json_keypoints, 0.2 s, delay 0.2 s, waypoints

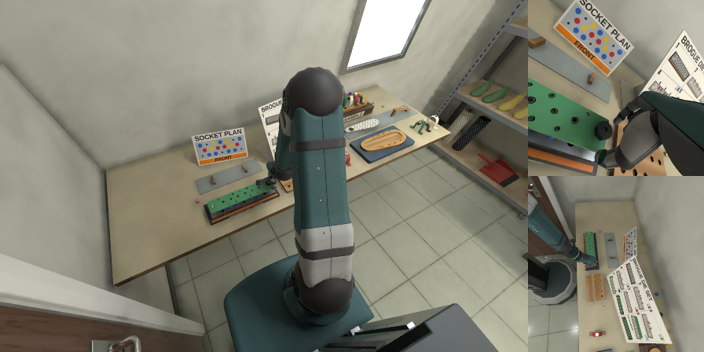R 515 -105 870, -1 -2 -100, 97 -23 0, 34, tips 17 12 124, 15 79 125, 6 44 74. Base. Head -23 52. Camera 9 144 1621, 57 -24 -79, -38 -92 0
{"arm": {"points": [515.6, -103.0, 990.4, 488.6, -99.0, 870.5, 541.0, -111.3, 870.4], "thumb": [16.9, 12.5, 124.1], "index": [15.3, 79.1, 125.3], "middle": [6.1, 43.6, 74.2]}, "base": [0.0, 0.0, 0.000], "head": [-0.395, 0.907]}

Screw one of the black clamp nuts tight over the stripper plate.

{"arm": {"points": [517.6, -86.7, 988.2, 490.2, -90.2, 868.5, 542.1, -98.2, 868.3], "thumb": [14.9, 14.1, 124.1], "index": [15.3, 79.3, 125.3], "middle": [6.1, 43.7, 73.8]}, "base": [-0.8, 0.0, -0.001], "head": [-0.393, 0.908]}
